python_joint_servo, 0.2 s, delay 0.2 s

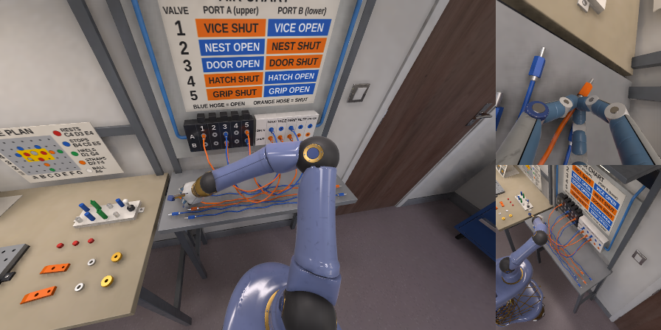R joints -154 -44 -109 118 -96 20 117, 512 327 39, 42 55 -72, 91 -24 35, 0, tips 0 -8 146, 3 2 145, -8 6 147. Torso joints 423. Base. Head -10 41. Camera 23 136 616, 74 -13 -66, -18 -98 0
arm.servo_j([-2.695, -0.769, -1.911, 2.067, -1.670, 0.349, 2.038])
arm.gripper.move(0.000)
arm.move_thumb(0.000, -0.008, 0.146)
arm.move_index(0.003, 0.002, 0.145)
arm.move_middle(-0.008, 0.006, 0.147)
torso.move(0.423)
base.move(0.000, 0.000, 0.000)
head.move(-0.176, 0.717)

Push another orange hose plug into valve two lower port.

arm.servo_j([-2.696, -0.770, -1.911, 2.066, -1.670, 0.349, 2.038])
arm.move_thumb(0.000, 0.002, 0.141)
arm.move_index(0.007, 0.004, 0.147)
arm.move_middle(0.006, -0.003, 0.138)
